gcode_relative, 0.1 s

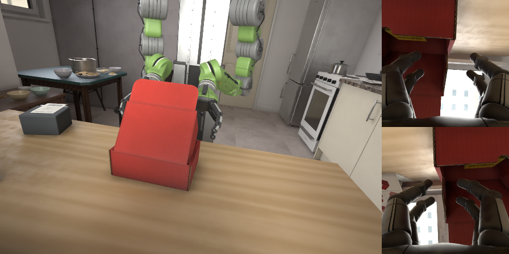R 487 -95 874, 84 0 -54, 2 100 3, 42, tips 19 -29 147, 18 28 147, -18 28 147, -18 -29 146. L 489 95 874, 84 -1 -55, -1 100 -4, 85, tips 18 50 147, 18 -50 147, -18 -50 147, -18 50 147. Base. Camera 1007 158 1103, -91 -14 -40, -19 98 9

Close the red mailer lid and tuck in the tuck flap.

T1 G91 G1 X-16.4 Y0.0 Z11.0 A0.0 B0.0 C0.0 S42.3
T2 G91 G1 X-13.5 Y3.4 Z9.4 A0.4 B0.7 C-1.0 S85.2
